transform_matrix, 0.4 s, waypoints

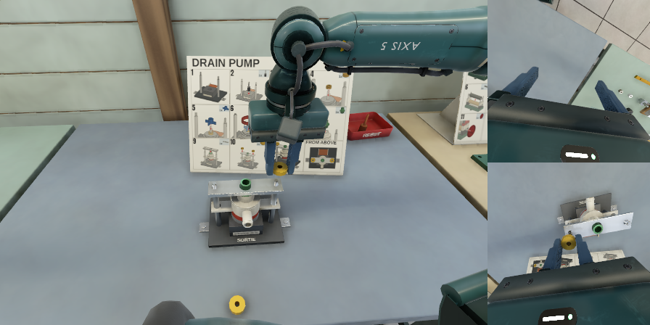R 394 -170 976, 0 0 -100, 18 98 0, 27. L 402 348 1015, 0 0 -100, 0 100 0, 110. Base. Head -16 42. Camera 110 -23 1265, 72 -20 -67, -27 -96 0
right matrix: -0.983 0.182 -0.003 0.394 0.182 0.983 -0.002 -0.170 0.003 -0.003 -1.000 0.976; gripper: 0.027
left matrix: -1.000 -0.001 0.000 0.402 -0.001 1.000 0.000 0.348 0.000 0.000 -1.000 1.015; gripper: 0.110
base: 0.000 0.000 0.000
head: -0.274 0.729

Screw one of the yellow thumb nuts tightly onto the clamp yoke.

right matrix: -0.984 0.180 -0.002 0.394 0.180 0.984 -0.001 -0.166 0.002 -0.001 -1.000 0.971; gripper: 0.000
left matrix: -1.000 -0.001 0.000 0.401 -0.001 1.000 -0.001 0.348 0.000 -0.001 -1.000 1.014
head: -0.269 0.729
